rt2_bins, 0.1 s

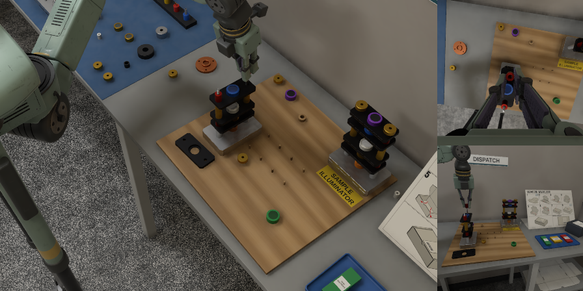R 649 -185 1026, 24 3 -97, 9 -100 -1, 14. Base. Camera 35 -824 1909, 38 46 -80, 76 -65 -1

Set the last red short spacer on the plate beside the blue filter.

0 128 128 122 128 128 128 255 128 128 128
